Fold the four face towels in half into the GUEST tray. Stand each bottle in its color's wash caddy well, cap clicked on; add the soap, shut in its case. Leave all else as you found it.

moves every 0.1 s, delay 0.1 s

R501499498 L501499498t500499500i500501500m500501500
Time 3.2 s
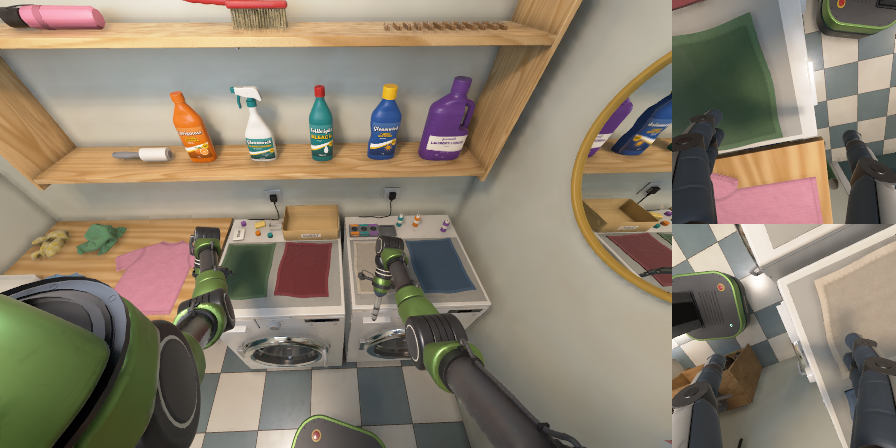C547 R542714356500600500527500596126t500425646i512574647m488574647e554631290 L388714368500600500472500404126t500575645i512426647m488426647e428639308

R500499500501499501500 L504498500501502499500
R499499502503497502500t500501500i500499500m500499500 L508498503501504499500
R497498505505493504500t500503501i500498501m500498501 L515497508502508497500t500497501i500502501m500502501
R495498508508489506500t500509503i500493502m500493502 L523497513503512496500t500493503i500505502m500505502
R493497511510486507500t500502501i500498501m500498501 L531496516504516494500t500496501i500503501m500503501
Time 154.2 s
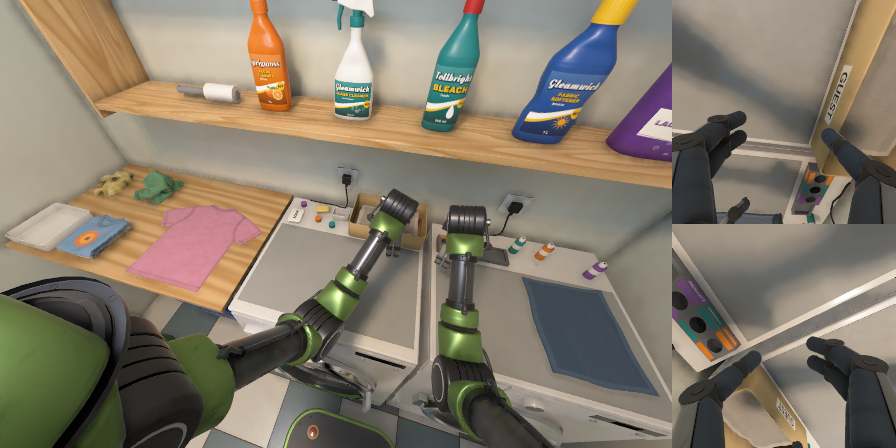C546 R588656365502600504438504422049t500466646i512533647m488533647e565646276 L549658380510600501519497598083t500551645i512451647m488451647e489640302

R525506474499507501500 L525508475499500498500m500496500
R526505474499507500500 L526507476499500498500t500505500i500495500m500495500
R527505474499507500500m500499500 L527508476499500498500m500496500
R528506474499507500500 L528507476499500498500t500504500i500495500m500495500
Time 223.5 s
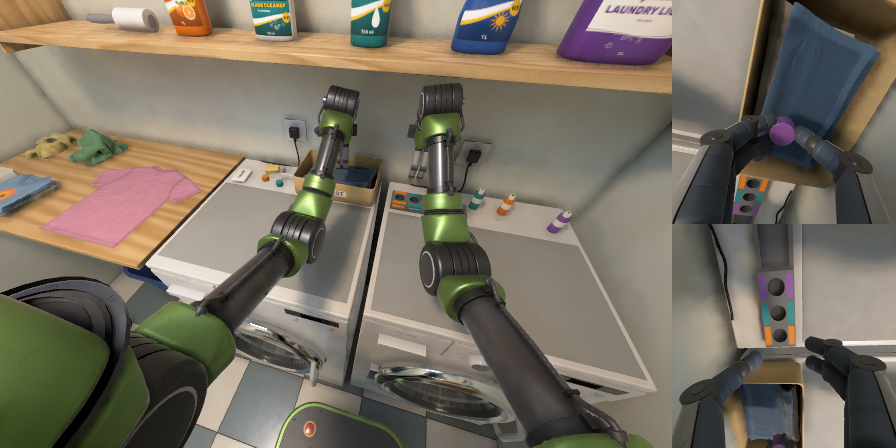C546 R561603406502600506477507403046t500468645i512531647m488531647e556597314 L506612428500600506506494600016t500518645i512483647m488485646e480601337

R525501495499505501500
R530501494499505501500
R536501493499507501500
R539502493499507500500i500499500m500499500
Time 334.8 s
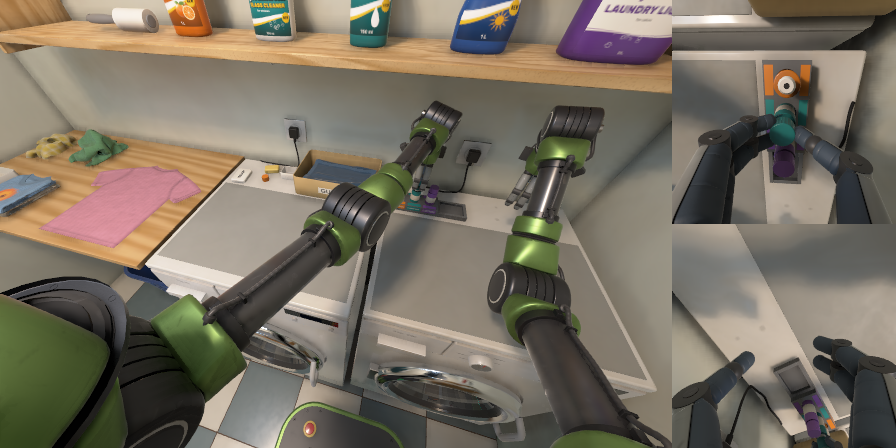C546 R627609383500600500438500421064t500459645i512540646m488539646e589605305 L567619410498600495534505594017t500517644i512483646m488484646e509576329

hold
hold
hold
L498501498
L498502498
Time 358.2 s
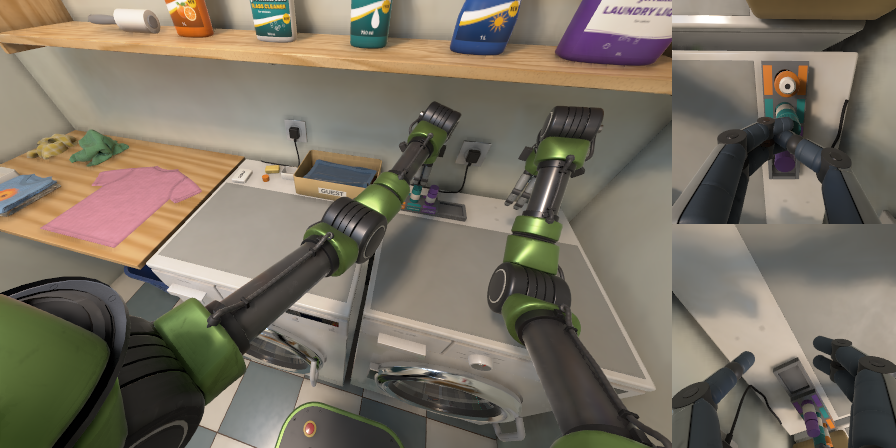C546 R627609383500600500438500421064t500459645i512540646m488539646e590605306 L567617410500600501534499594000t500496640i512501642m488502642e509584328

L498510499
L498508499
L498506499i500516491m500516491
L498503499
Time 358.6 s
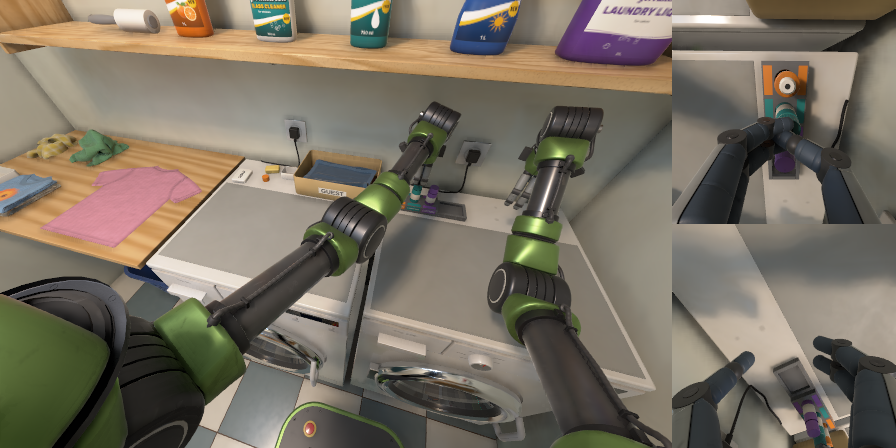C546 R627609383500600500438500421064t500459645i512540646m488539646e590605306 L567617410500600500534500594000t500496640i512501642m488503642e509584328

L498501499
L498499499
L498497498
L498495498
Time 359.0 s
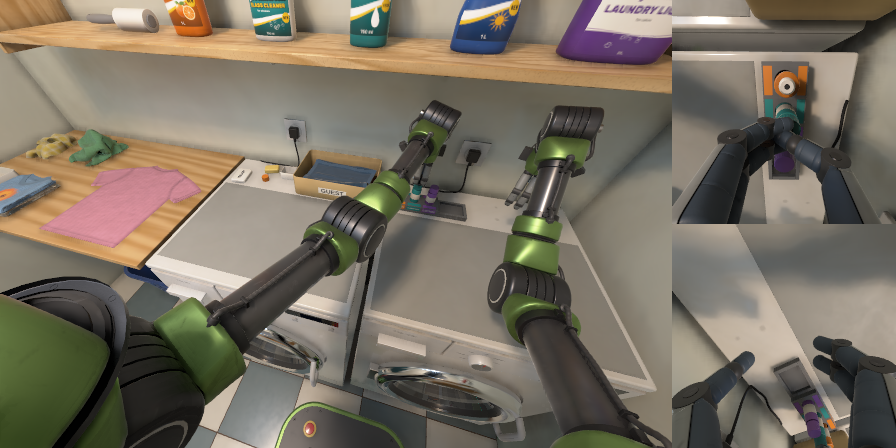C546 R627609383500600500438500421064t500459645i512540646m488539646e589604305 L567617410500600500534500594000t500496640i512501642m488503642e508583328

L499493498
L499493498t500481486i500516491
Lt500491493i500507496m500506496
Lt500512502i500489502m500488502
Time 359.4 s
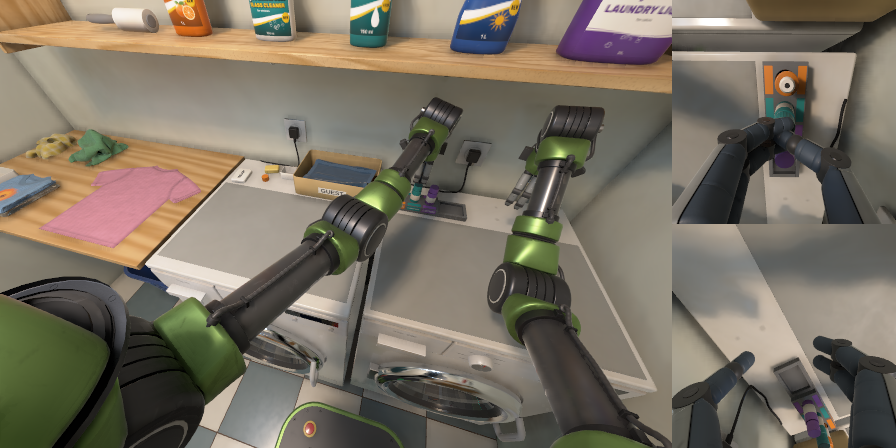C546 R627609383500600500438500421064t500459645i512540646m488539646e589604305 L567615409500600500534500594000t500496640i512501642m488503642e509583328

Lt500525505i500478504m500475504
L498499499t500527506i500477504m500474505
Lt500526507i500479504m500477505
hold
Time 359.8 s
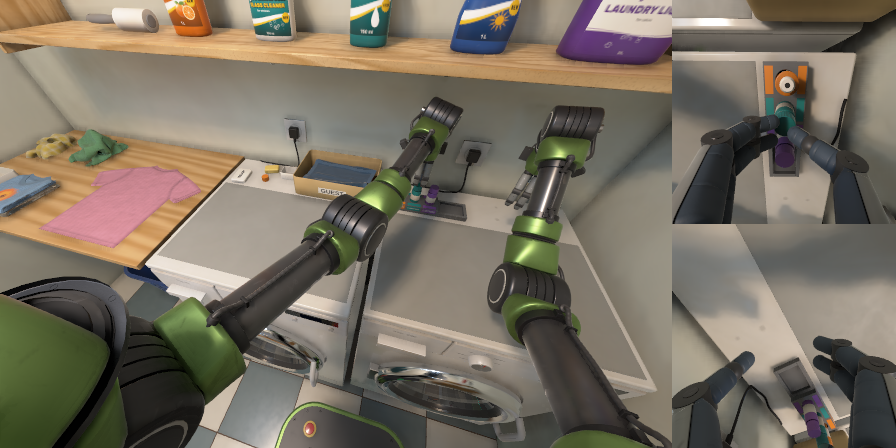C546 R627609383500600500438500421064t500459645i512540646m488539646e589605305 L567615409500600500534500594018t500517644i512483646m488482646e509583327

hold
hold
Li500499500
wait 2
Lt500499500i500501500m500501500
hold
L498500499t500497499m500502499
Lt500491497i500506498m500507498
L499501500t500498500i500501500m500501500
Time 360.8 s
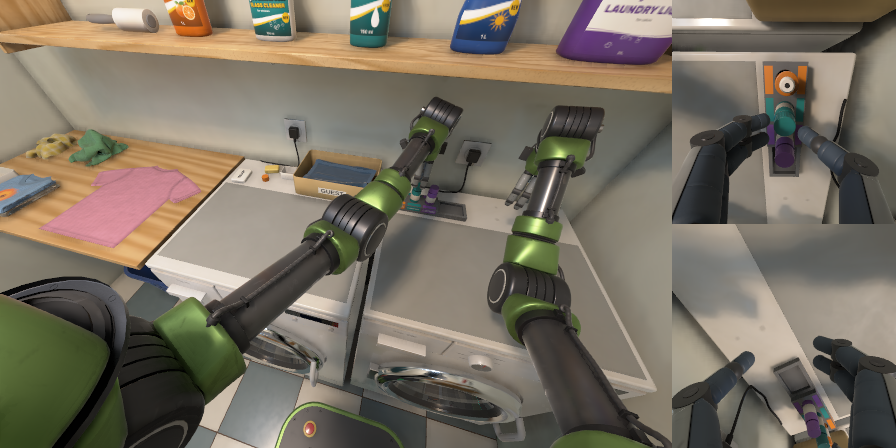C546 R627609383500600500438500421064t500459645i512540646m488539646e589605305 L567615409500600500534500594029t500523645i512477646m488477646e509582328

Lt500490497i500508498m500508498
L499501500t500501501i500501501m500501501
Lt500499501i500503501m500503501
Lt500498500i500502500m500502500
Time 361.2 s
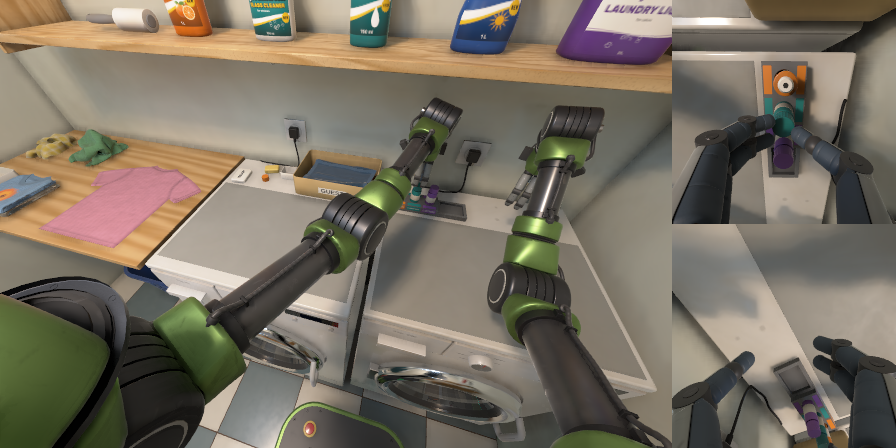C546 R627609383500600500438500421064t500459645i512540646m488539646e589605305 L567616410500600500534500594018t500517644i512482646m488482646e509582328

Lt500485494i500511496m500511496
Lt500500501i500501500m500501500
L499500499t500497499i500504499m500504499
Lt500508504i500496503m500496503
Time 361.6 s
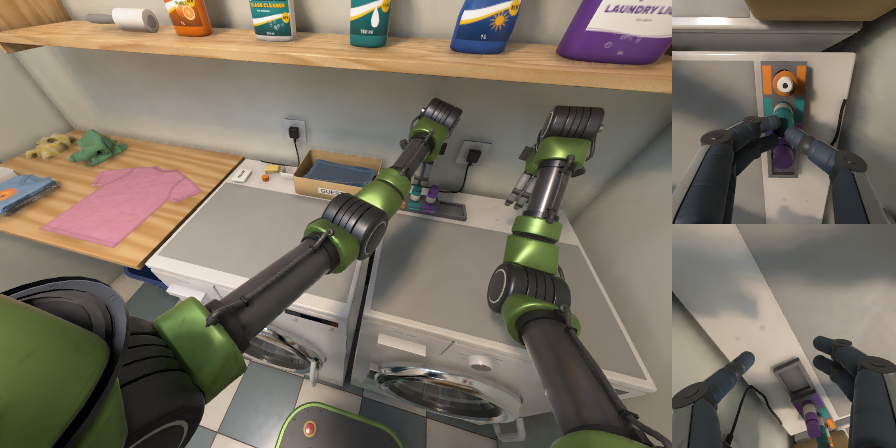C546 R627609383500600500438500421064t500459645i512540646m488539646e589605305 L567616410500600500534500594007t500511643i512487645m488487645e509582328

Lt500504502
Lm500497501
hold
hold
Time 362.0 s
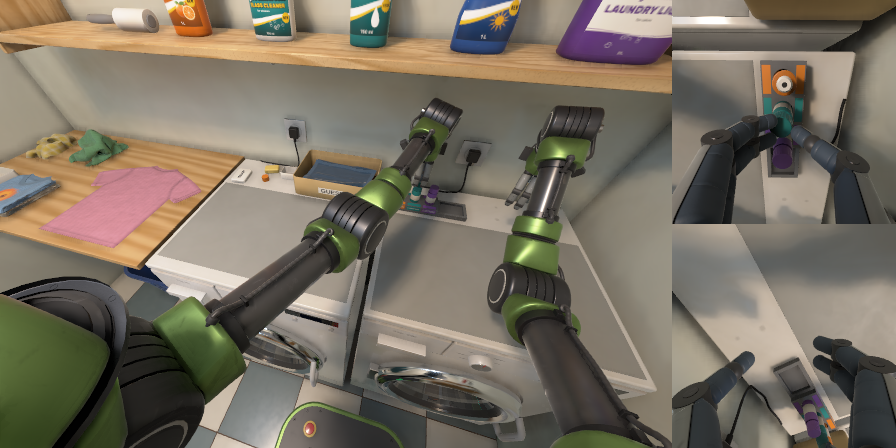C546 R627609383500600500438500421064t500459645i512540646m488539646e589605305 L568616410500600500534500594015t500516645i512484647m488485646e509581328

hold
hold
L498501499
L498502499
L498504499
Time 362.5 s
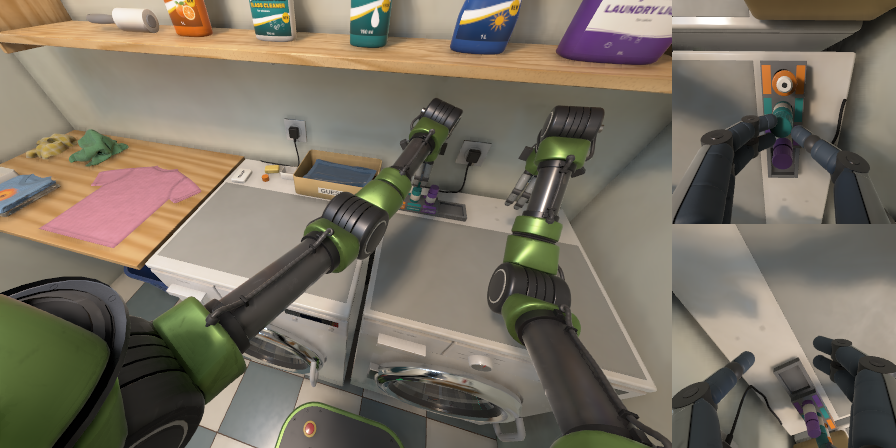C546 R627609383500600500438500421064t500459645i512540646m488539646e589605305 L567616410500600500534500594015t500517645i512484647m488484646e509581328

L498505499
Lm500500501
L498505499
hold
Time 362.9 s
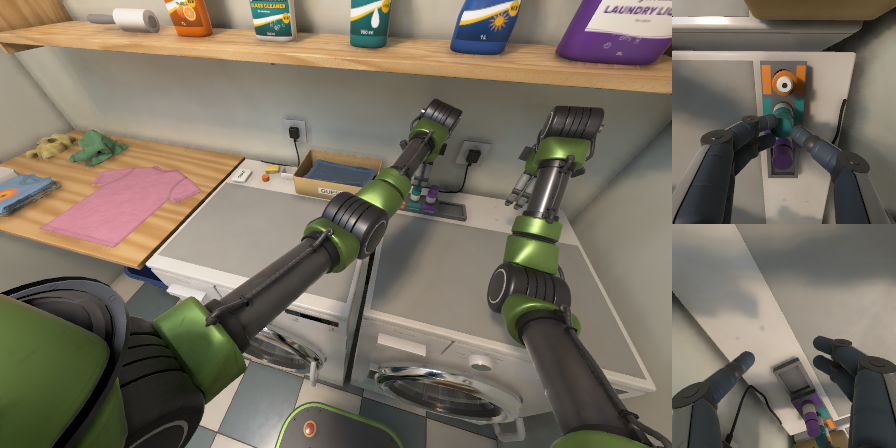C546 R627609383500600500438500421064t500459645i512540646m488539646e590605305 L568616410500600500534500594015t500517645i512484646m488484646e509581328

Lm500499501
hold
L498505499
L498506499
L498508499
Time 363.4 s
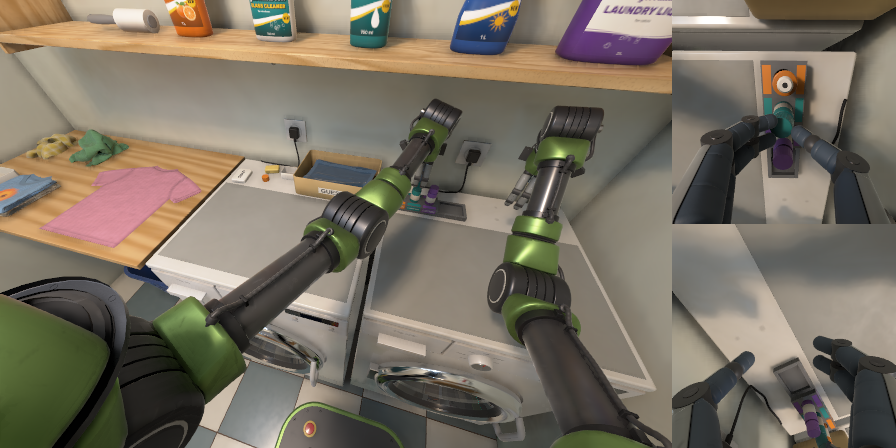C546 R627609383500600500438500421064t500459645i512540646m488539646e590605305 L568616410500600500534500594015t500517645i512484646m488485646e509581328

L498509499m500498501
L498510499
L498512500
L498513500
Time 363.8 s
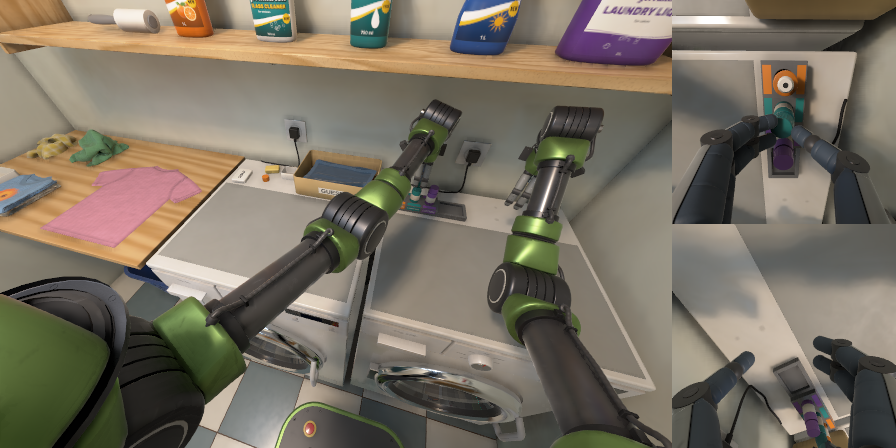C546 R627609383500600500438500421064t500459645i512540646m488539646e590605305 L568617410500600500534500594015t500517646i512485646m488485646e509581329

Li500498501m500497502
hold
Li500498502
Lm500496503
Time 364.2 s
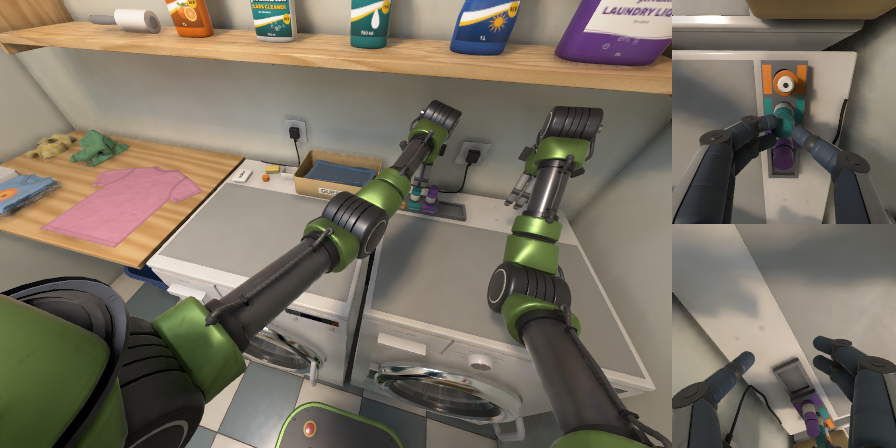C546 R627609383500600500438500421064t500459645i512540646m488539646e590605306 L568617411500600500534500594015t500517646i512485645m488485646e509581329

Li500497502
hold
L498511500i500497503
L498509499m500495503
L498506499
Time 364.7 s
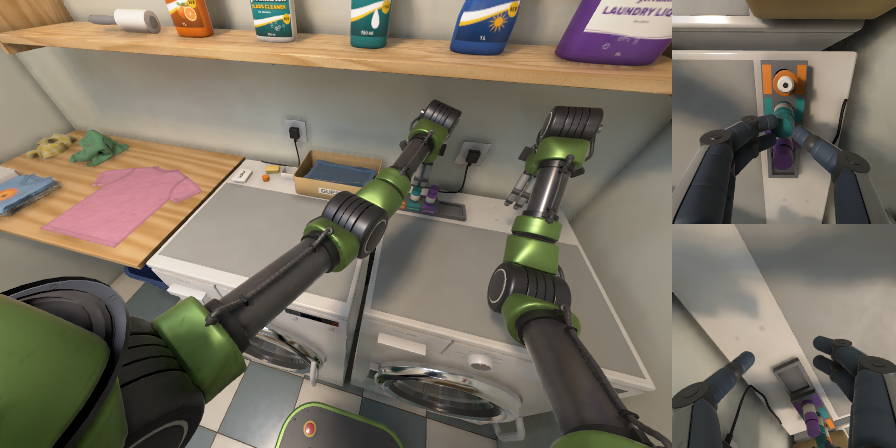C546 R627609383500600500438500421064t500459645i512540646m488539646e590605306 L568617411500600500534500594015t500517646i512485646m488485646e509581329

L498503499
L498500499i500497502
L498498498
L498496498
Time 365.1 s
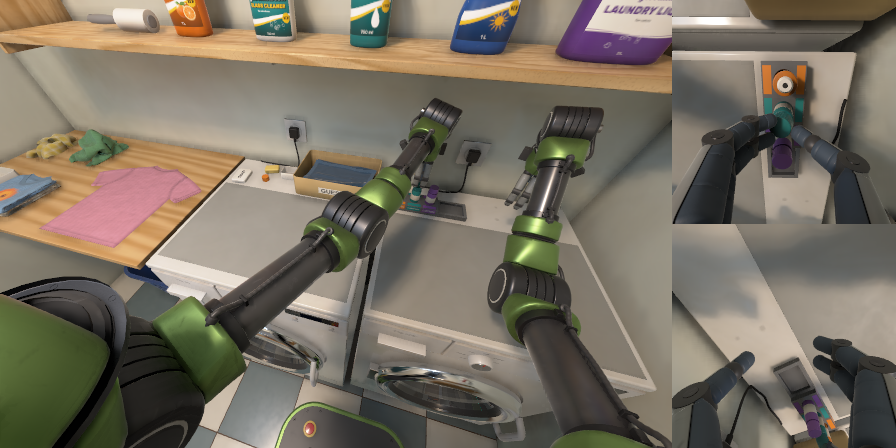C546 R627609383500600500438500421064t500459645i512540646m488539646e590604305 L567616410500600499534501594017t500517646i512483648m488483647e509581328

L498495498i500499500
Li500500499m500499500
Li500502498m500502499
Lm500503498
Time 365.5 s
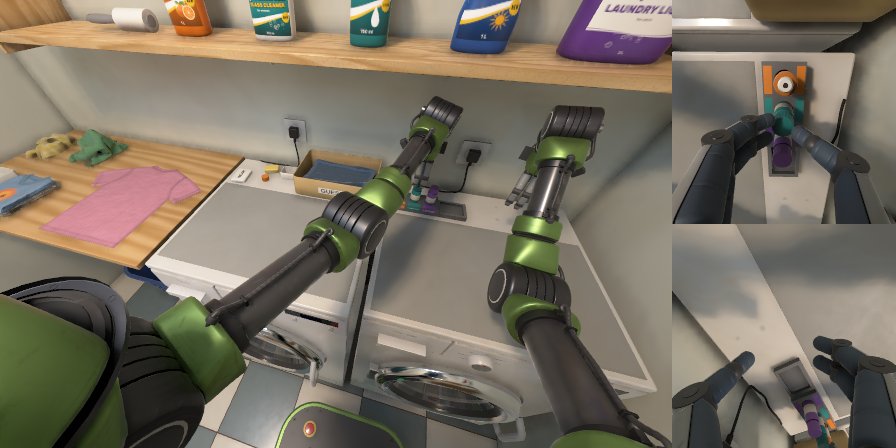C546 R627609383500600500438500421064t500459645i512540646m488539646e589604305 L567615410500600500534501594019t500517646i512482648m488481649e509581328

hold
Lm500502499
Lt500501500
Lt500513503i500487503m500487503
Lt500542503i500459503m500459503
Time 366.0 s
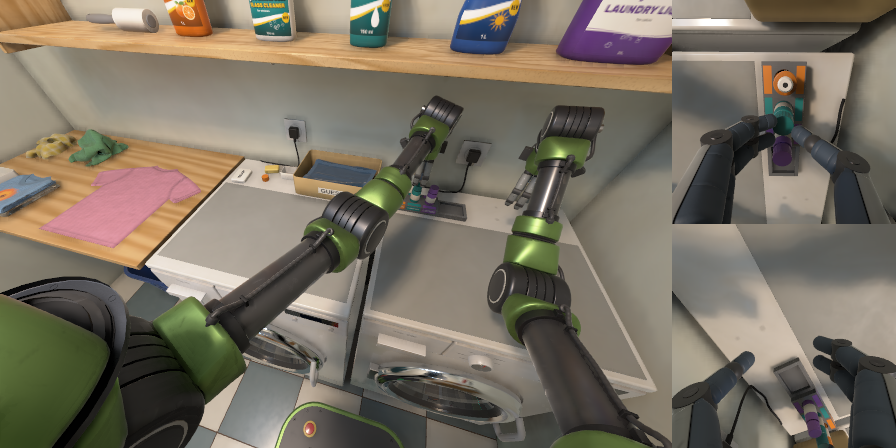C546 R627609383500600500438500421064t500459645i512540646m488539646e589605305 L567615410500600500534500594020t500519646i512482647m488482647e509581328

Lt500565494i500430492m500430492
Lt500569482i500433485m500431483
Lt500549479i500453481m500449478
Lt500528482i500473483m500473483
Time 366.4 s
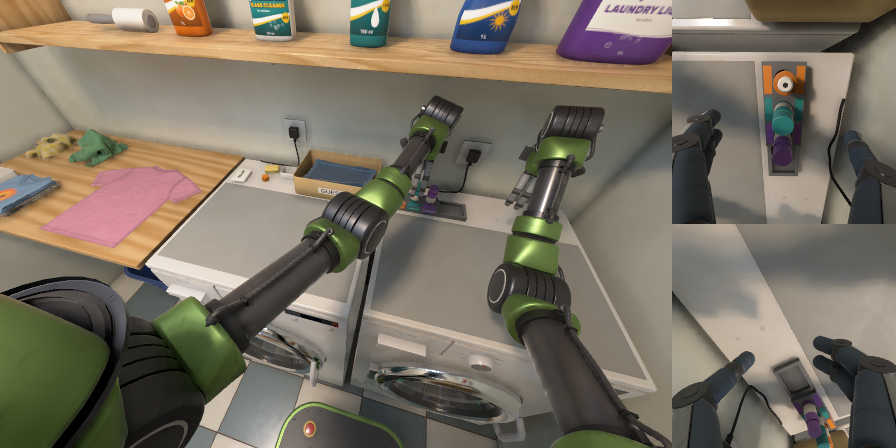C546 R627609383500600500438500421064t500459645i512540646m488539646e589605305 L567615410500600500534500594126t500585640i512417642m488416641e509581328

hold
hold
L498501498
L498504498t500501499
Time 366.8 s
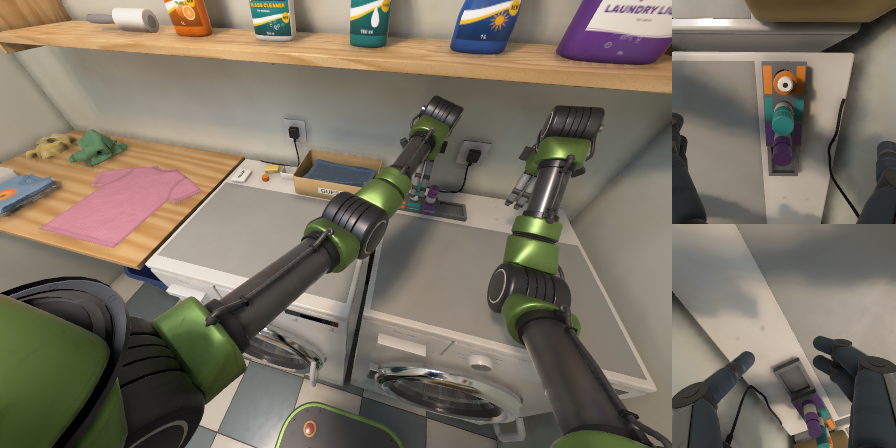C546 R627609383500600500438500421064t500459645i512540646m488539646e589605305 L567615410500600500534500594126t500602627i512399629m488398629e509581328

L498508498
L498511499
L498515499
L498518498
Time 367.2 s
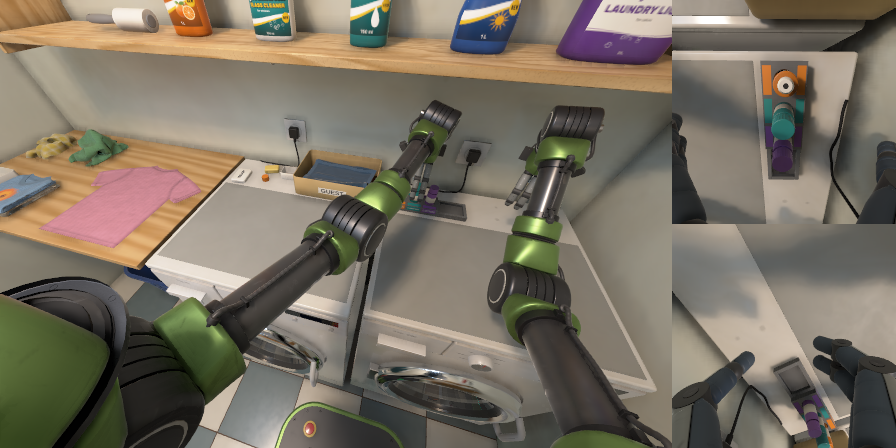C546 R627609383500600500438500421064t500459645i512540646m488539646e589605305 L567618410500600500534500594126t500602628i512398629m488398629e508583327

L498519498
L499519498
L499519499
L498520498
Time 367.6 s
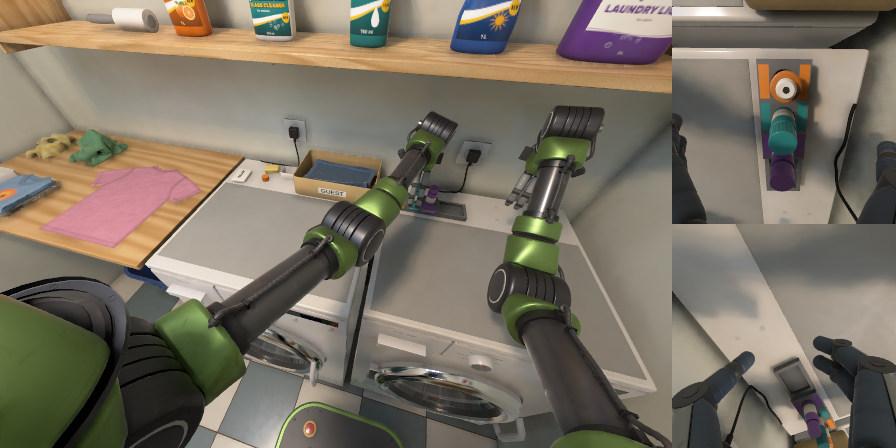C546 R627609383500600500438500421064t500459645i512540646m488539646e589605305 L567625410500600500534500594126t500602628i512398629m488398629e508586327

L498519498
L498518498
L498518498
L498519499
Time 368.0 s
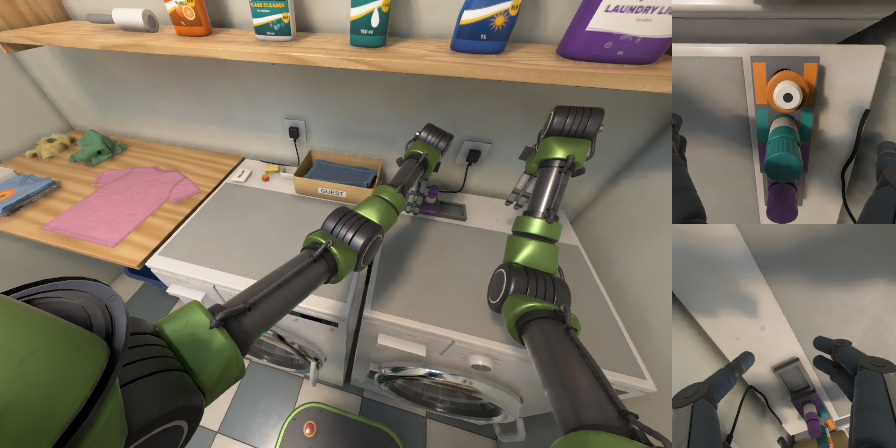C546 R627609383500600500438500421064t500459645i512540646m488539646e589605305 L567631410500600500534500594126t500602628i512398629m488398629e508589326

L498517499
L498515499
L498511498
L498508498
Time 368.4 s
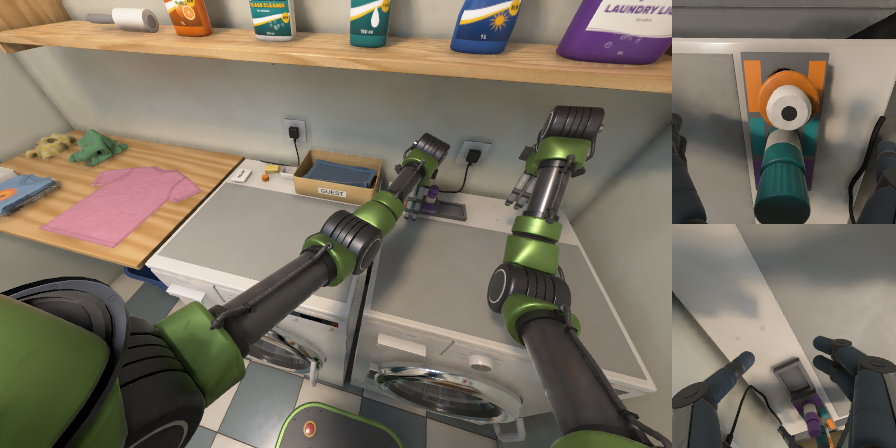C546 R627609383500600500438500421064t500459645i512540646m488539646e589605305 L567638410500600500534500594126t500602628i512398629m488398629e507591326

hold
hold
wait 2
L498500499
L498501499
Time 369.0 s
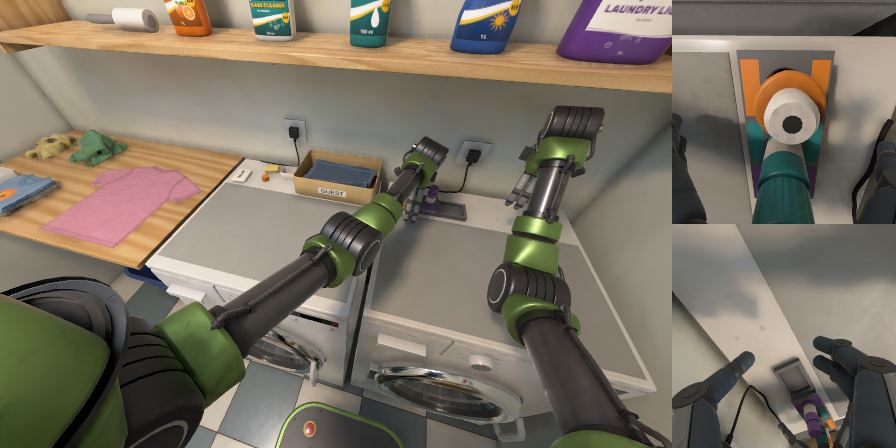C546 R627609383500600500438500421064t500459645i512540646m488539646e589605305 L567639410500600500534500594126t500602628i512398629m488398629e507592326

L498502499
L499503498
L499504498
L499504498
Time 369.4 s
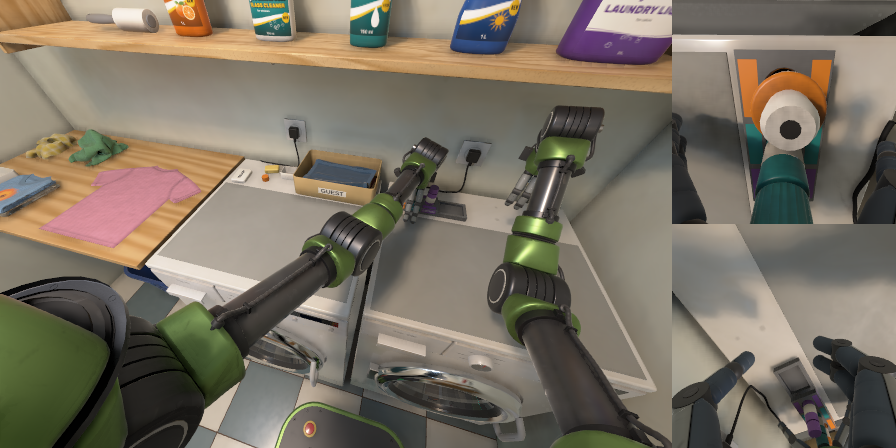C546 R627609383500600500438500421064t500459645i512540646m488539646e589605305 L567640410500600500534500594126t500602628i512398629m488398629e507592326

L498504499
L498503499
L498503499
hold
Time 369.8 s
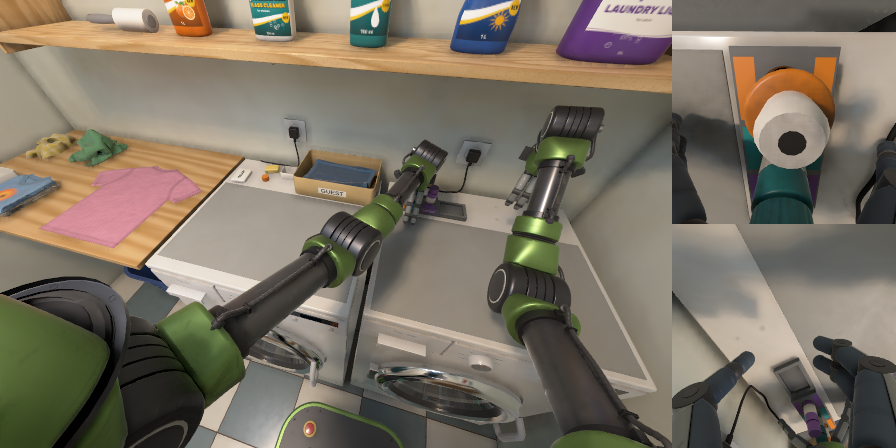C546 R627609383500600500438500421064t500459645i512540646m488539646e589605305 L567642410500600500534500594126t500602628i512398629m488398629e507592326

hold
L498501498
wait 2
L498502498
L498503498
L498504498
L498505498
L498507498
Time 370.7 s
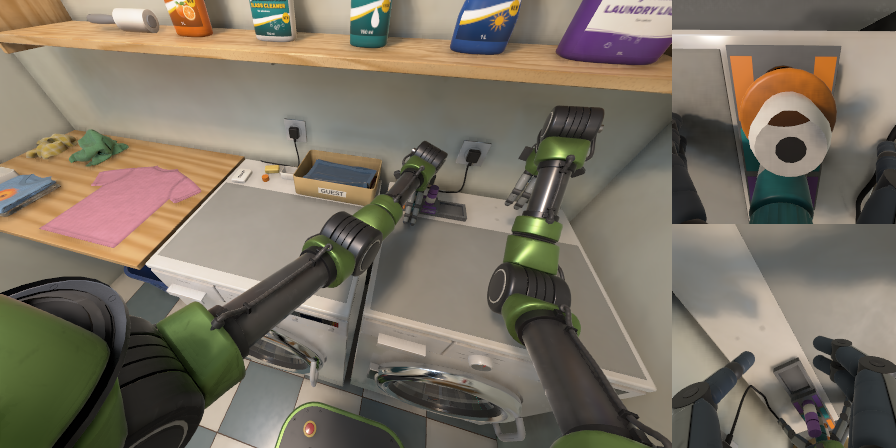C546 R627609383500600500438500421064t500459645i512540646m488539646e589605305 L568642410500600500534500594126t500602628i512398629m488398629e507592326

L498508498
L497509498499500501500
hold
hold
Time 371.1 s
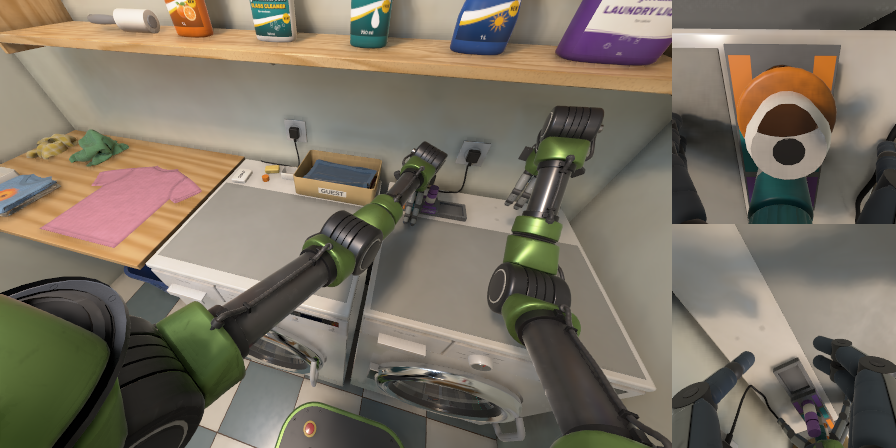C546 R627609383500600500438500421064t500459645i512540646m488539646e590605305 L568643411500600500534500594126t500602628i512398629m488398629e507591326

hold
L498510497
L498511497
L498512497
L497513497
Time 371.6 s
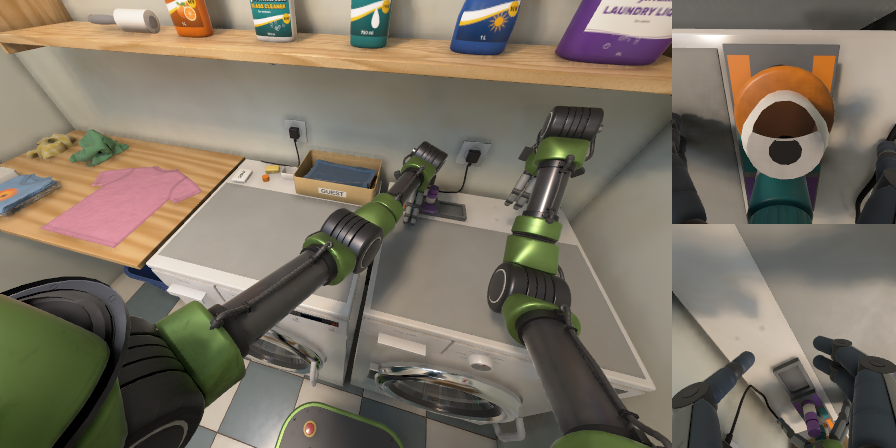C546 R627609383500600500438500421064t500459645i512540646m488539646e590605305 L568643411500600500534500594126t500602628i512398629m488398629e508590327

L497514498
L497515497
L497516497498500501500
hold
